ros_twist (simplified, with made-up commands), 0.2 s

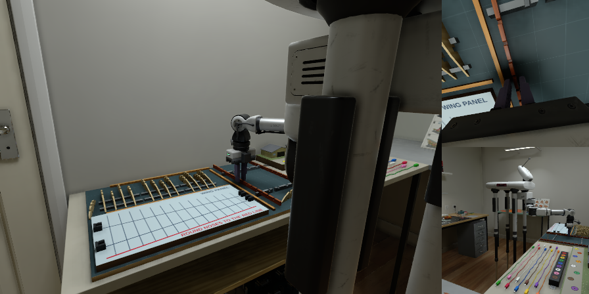R 726 -177 42, 0 0 -100, 0 -100 0, 18. Base. Camera -5 346 388, 84 -49 -24, -51 -86 0

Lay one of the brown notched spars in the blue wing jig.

twist: {linear: {x: 0.000, y: 0.001, z: -0.014}, angular: {x: 0.00, y: 0.00, z: 0.00}}
gripper: {position: 0.018}
cmd_vel: {linear: {x: 0.000, y: 0.000}, angular: {z: 0.00}}
